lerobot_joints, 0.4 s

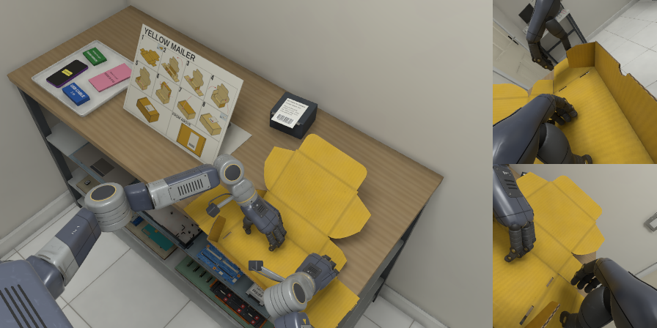R joints 43 73 -83 99 35 -69 56, 589 -150 934, 20 1 -98, 98 4 20, 46, tips 16 17 125, 21 77 125, 4 78 125, -13 78 122, -28 80 109. L joints 13 78 -75 40 104 -73 -66, 618 31 887, 1 0 -100, -6 100 0, 65, tips 15 -6 124, 21 -86 125, 4 -86 124, -12 -87 122, -27 -89 109. Torso joints 530. Base. Camera 96 -355 2011, 48 40 -78, 64 -77 0
{"right_j1.pos": 42.6, "right_j2.pos": 73.1, "right_j3.pos": -82.9, "right_j4.pos": 98.6, "right_j5.pos": 35.3, "right_j6.pos": -69.2, "right_j7.pos": 55.7, "right_grip.pos": 48, "right_thumb_x.pos": 15.9, "right_thumb_y.pos": 16.6, "right_thumb_z.pos": 124.6, "right_index_x.pos": 20.9, "right_index_y.pos": 77.4, "right_index_z.pos": 125.2, "right_middle_x.pos": 4.2, "right_middle_y.pos": 77.9, "right_middle_z.pos": 124.8, "right_ring_x.pos": -12.5, "right_ring_y.pos": 78.3, "right_ring_z.pos": 121.8, "right_little_x.pos": -27.9, "right_little_y.pos": 80.2, "right_little_z.pos": 109.2, "left_j1.pos": 12.6, "left_j2.pos": 78.4, "left_j3.pos": -75.0, "left_j4.pos": 39.6, "left_j5.pos": 104.5, "left_j6.pos": -73.1, "left_j7.pos": -66.1, "left_grip.pos": 68, "left_thumb_x.pos": 15.2, "left_thumb_y.pos": -6.2, "left_thumb_z.pos": 124.1, "left_index_x.pos": 21.0, "left_index_y.pos": -86.4, "left_index_z.pos": 124.9, "left_middle_x.pos": 3.9, "left_middle_y.pos": -85.7, "left_middle_z.pos": 124.5, "left_ring_x.pos": -12.4, "left_ring_y.pos": -86.7, "left_ring_z.pos": 121.7, "left_little_x.pos": -27.2, "left_little_y.pos": -89.2, "left_little_z.pos": 109.2, "t1.pos": 529.9, "forward.pos": 0.0, "left.pos": 0.0, "turn_left.pos": 0.0}

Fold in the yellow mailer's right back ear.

{"right_j1.pos": 36.1, "right_j2.pos": 76.9, "right_j3.pos": -78.9, "right_j4.pos": 73.2, "right_j5.pos": 49.3, "right_j6.pos": -66.9, "right_j7.pos": 42.7, "right_grip.pos": 49, "right_thumb_x.pos": 14.9, "right_thumb_y.pos": 15.7, "right_thumb_z.pos": 124.6, "right_index_x.pos": 20.9, "right_index_y.pos": 77.6, "right_index_z.pos": 125.3, "right_middle_x.pos": 4.2, "right_middle_y.pos": 77.9, "right_middle_z.pos": 124.8, "right_ring_x.pos": -12.5, "right_ring_y.pos": 78.1, "right_ring_z.pos": 121.7, "right_little_x.pos": -28.0, "right_little_y.pos": 79.8, "right_little_z.pos": 109.2, "left_j1.pos": 12.4, "left_j2.pos": 77.6, "left_j3.pos": -75.3, "left_j4.pos": 38.9, "left_j5.pos": 104.1, "left_j6.pos": -72.6, "left_j7.pos": -66.7, "left_grip.pos": 66, "left_thumb_x.pos": 15.4, "left_thumb_y.pos": -7.8, "left_thumb_z.pos": 124.3, "left_index_x.pos": 21.1, "left_index_y.pos": -85.1, "left_index_z.pos": 125.3, "left_middle_x.pos": 4.0, "left_middle_y.pos": -86.2, "left_middle_z.pos": 124.8, "left_ring_x.pos": -12.4, "left_ring_y.pos": -86.9, "left_ring_z.pos": 121.7, "left_little_x.pos": -27.1, "left_little_y.pos": -89.2, "left_little_z.pos": 109.3, "t1.pos": 530.8, "forward.pos": 0.1, "left.pos": -0.1, "turn_left.pos": 0.0}
